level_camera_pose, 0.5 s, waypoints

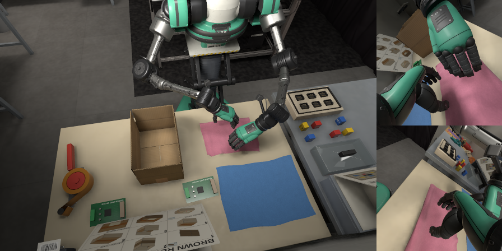R 170 844 528, 0 100 0, 100 0 1, 60, tips 15 9 124, 21 84 125, 4 85 125, -12 85 121, -28 87 109. L 235 845 429, 1 100 1, 96 -1 28, 60, tips 15 -9 125, 21 -84 125, 4 -85 125, -13 -85 122, -27 -87 109. Base. Camera 1711, 0 86 51, 100 0 0
R543711382500600500600500501060t500500500i500500500m500500500r500500500l500500500 L559711357501600501596499528060t500500500i500500500m500500500r500500500l500500500 B500500500

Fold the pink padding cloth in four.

R547719383500600499599500517061 L553719359501600501599499517061
